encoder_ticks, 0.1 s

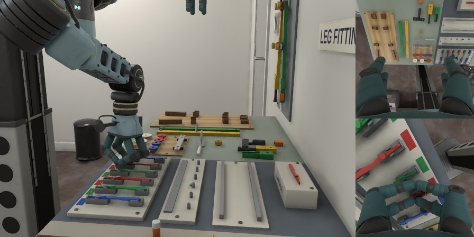R joints 51 53 -101 121 47 -74 -69, 277 -185 10, -4 -7 -100, -85 53 0, 0, tips 19 -6 109, 19 7 110, -19 8 110, -19 -8 110. L joints 114 39 -92 102 -69 99 -25, 434 125 409, 0 0 -100, 0 -100 0, 112, tips 19 66 131, 19 -66 131, -19 -66 131, -19 66 131. Torso joints 800. Base. Camera 515 -957 316, -13 97 -23, 99 13 -1
2633,2649,894,3427,2585,1207,1262,0,19,-6,109,19,7,110,-19,8,110,-19,-8,110,3348,2488,1005,3212,1268,3175,1765,112,19,66,131,19,-66,131,-19,-66,131,-19,66,131,800,0,0,2048

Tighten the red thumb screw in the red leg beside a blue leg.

2566,2653,967,3425,2595,1197,1599,0,19,-7,108,19,5,108,-19,6,108,-19,-6,108,3348,2488,1005,3212,1268,3175,1765,112,19,66,131,19,-66,131,-19,-66,131,-19,66,131,800,0,0,2048
